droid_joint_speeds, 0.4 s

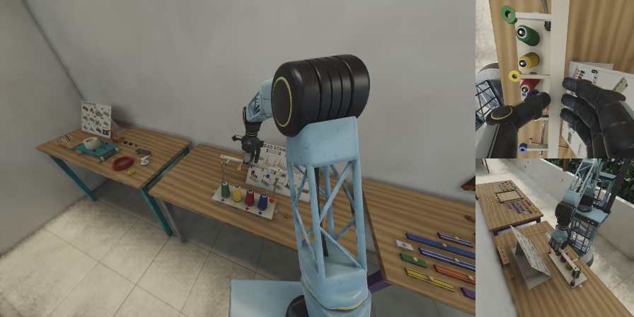R joints -23 26 -11 98 6 57 29, 705 162 244, 0 0 -100, 94 -34 0, 16, tips 0 -19 174, 30 20 178, 0 20 178, -30 21 178. Torso joints 487. Base. Camera 26 206 827, 77 3 -64, 3 -100 0

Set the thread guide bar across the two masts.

[-0.08, -0.10, -0.01, 0.17, -0.05, -0.12, 0.09, 0.99, 0.000, 0.000, 0.000, 0.000, 0.000, 0.000, 0.000, 0.000, 0.000, 0.000, 0.000, 0.000, 0.000, 0.000, 0.000, 0.000]
